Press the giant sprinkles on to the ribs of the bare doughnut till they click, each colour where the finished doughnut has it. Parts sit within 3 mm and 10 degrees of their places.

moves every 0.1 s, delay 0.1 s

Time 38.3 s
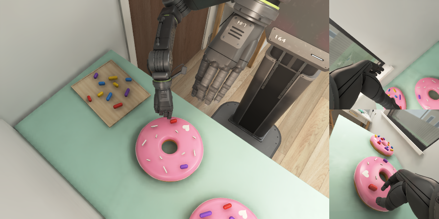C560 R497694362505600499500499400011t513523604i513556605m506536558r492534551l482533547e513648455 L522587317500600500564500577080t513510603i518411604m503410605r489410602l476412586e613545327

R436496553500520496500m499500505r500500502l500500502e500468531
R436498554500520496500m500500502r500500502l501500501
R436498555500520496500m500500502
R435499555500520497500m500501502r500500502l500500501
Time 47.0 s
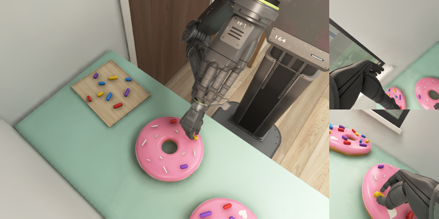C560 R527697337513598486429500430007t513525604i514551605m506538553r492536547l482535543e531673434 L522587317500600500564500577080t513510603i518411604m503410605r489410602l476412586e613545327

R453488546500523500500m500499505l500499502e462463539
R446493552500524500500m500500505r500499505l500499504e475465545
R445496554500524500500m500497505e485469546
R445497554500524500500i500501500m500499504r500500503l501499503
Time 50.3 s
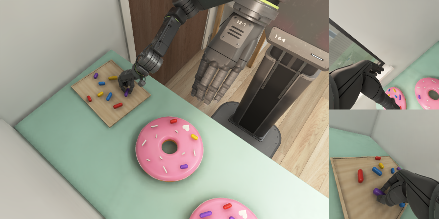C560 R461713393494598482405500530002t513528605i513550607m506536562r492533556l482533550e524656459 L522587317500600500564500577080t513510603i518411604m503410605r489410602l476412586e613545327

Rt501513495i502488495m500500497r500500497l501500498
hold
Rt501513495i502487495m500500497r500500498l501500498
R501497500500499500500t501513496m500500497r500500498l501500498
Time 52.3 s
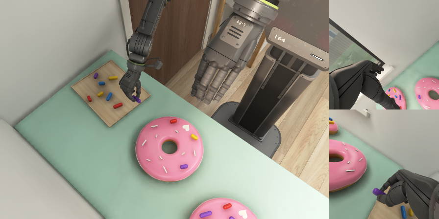C560 R475694370515598490442501419002t513529605i514550606m506537553r491535547l482535543e508634460 L522587317500600500564500577080t513510603i518411604m503410605r489410602l476412586e613545327

R522499464499462500500
R522499464499462500500
R522500464499462500500
R522501465499463500500
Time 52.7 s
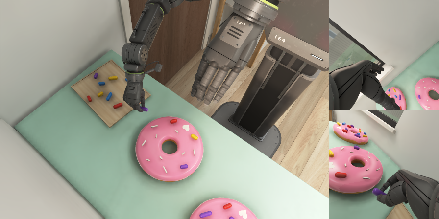C560 R482694357519598497484500401002t513529605i514550606m506537553r491535547l482535543e507642449 L522587317500600500564500577080t513510603i518411604m503410605r489410602l476412586e613545327

R521504466500466500500
R520506469500471500500
R515506477500480501500
R510504487
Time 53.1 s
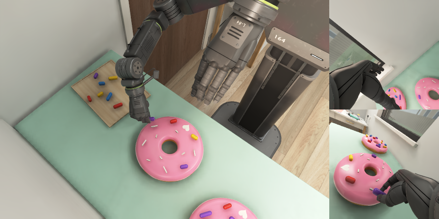C560 R488696348519598504517500401002t513529605i514550606m506537553r491535547l482535543e506648435 L522587317500600500564500577080t513510603i518411604m503410605r489410602l476412586e613545327

hold
hold
R502500500
hold
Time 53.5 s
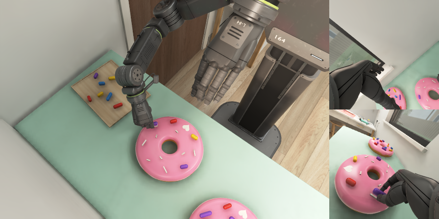C560 R489696346518598504521500402002t513529605i514550606m506537553r491535547l482535543e506649433 L522587317500600500564500577080t513510603i518411604m503410605r489410602l476412586e613545327

hold
hold
R504504502500503500500
R507508504500505500500
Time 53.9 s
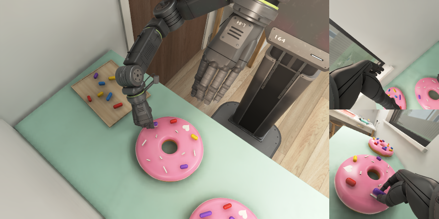C560 R489697347518598504519500402002t513529605i514550606m506537553r491535547l482535543e506649433 L522587317500600500564500577080t513510603i518411604m503410605r489410602l476412586e613545327

R507510504t503513496i501488496r500501500l500501500
R505509502
R503508501
R502507500500501500500
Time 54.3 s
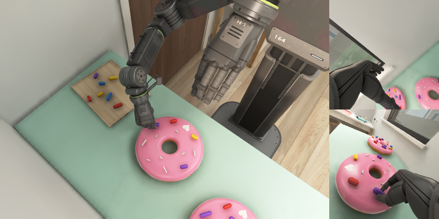C560 R490700347519598504517500401001t515530605i514550606m506537553r491536547l482535543e507650435 L522587317500600500564500577080t513510603i518411604m503410605r489410602l476412586e613545327

hold
hold
hold
hold
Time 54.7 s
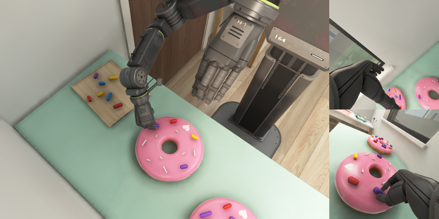C560 R490701347519598503516500401001t515530605i514550606m506537553r491536547l482536543e507650435 L522587317500600500564500577080t513510603i518411604m503410605r489410602l476412586e613545327

R502499500
R502497501500498500500t500512495i502487495
R501497501500491500500
R501498501500484500500
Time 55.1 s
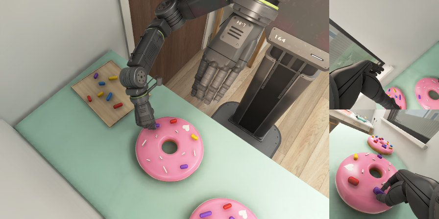C560 R490700347519598504520500402001t515530604i514550606m506537553r491536547l482536543e507650435 L522587317500600500564500577080t513510603i518411604m503410605r489410602l476412586e613545327

R501499500500485500500
R501501500
R501502500
R502503500
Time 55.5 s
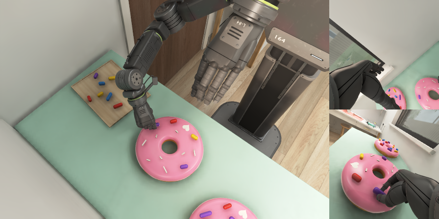C560 R490701347518598506531500405001t515530604i514550606m506537553r491536547l482536543e507650431 L522587317500600500564500577080t513510603i518411604m503410605r489410602l476412586e613545327

hold
hold
Rt499512496
R501500501
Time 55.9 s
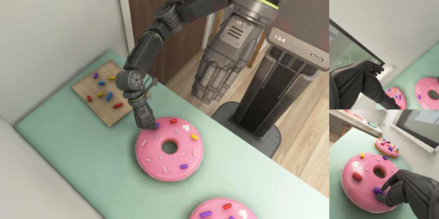C560 R490701347518598506531500405001t515530604i514550606m506537553r491536547l482536543e507651431 L522587317500600500564500577080t513510603i518411604m503410605r489410602l476412586e613545327

hold
hold
hold
hold
R501502500t501518493i503481492
